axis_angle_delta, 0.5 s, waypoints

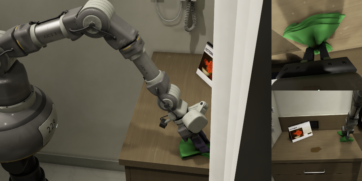R 703 0 864, 54 -2 -84, 4 100 0, 22. Camera 731 -1055 1836, -19 80 -58, 98 20 -5

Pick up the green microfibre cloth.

position: -1.2 1.4 5.1; rotation: 0.02 0.35 0.94 1.2; gripper: 1.2
